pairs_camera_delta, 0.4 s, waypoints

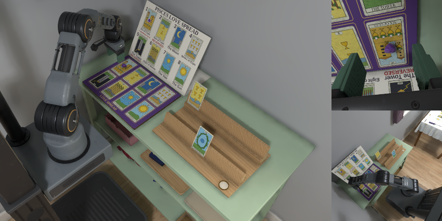R -241 -267 1550, 0 64 77, -69 -55 46, 65. Base. Camera 1121, 0 -64 -76

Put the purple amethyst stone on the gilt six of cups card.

position x=-24 y=-11 z=-48 rotation rx=-0.2 ry=-0.2 rz=+0.2 grip=+29 | base forward=+0 left=+0 turn_left=+0.0
